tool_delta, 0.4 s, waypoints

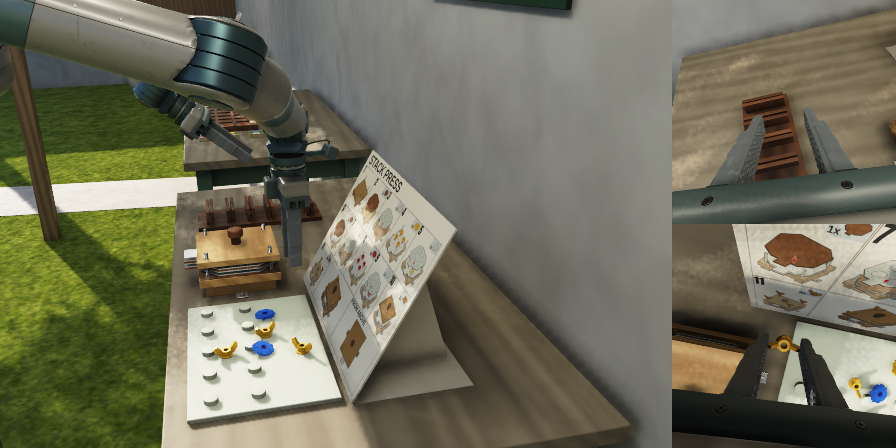R -95 509 1110, 0 100 -1, 27 -1 -96, 39. L -227 412 1488, 76 64 9, 12 1 -99, 50. Base. Camera 596, -1 37 93, 100 2 0

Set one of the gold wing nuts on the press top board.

R493385466501501512493 L500500500500500500500 B500500500
